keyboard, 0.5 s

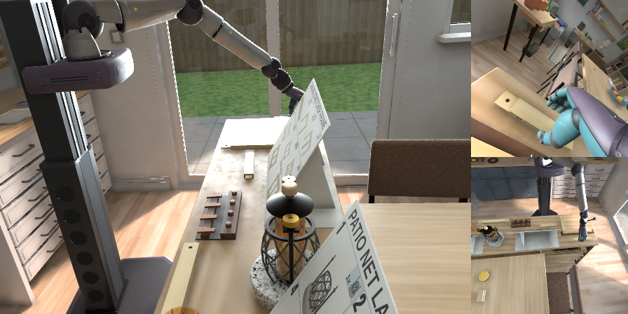R 224 500 1394, 0 100 0, 99 0 -12, 52, tips 15 13 124, 21 80 126, 4 81 126, -13 81 121, -28 83 109. Base. Camera 552, -3 42 91, 100 7 0

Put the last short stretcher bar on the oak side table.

> f2 w1 x1
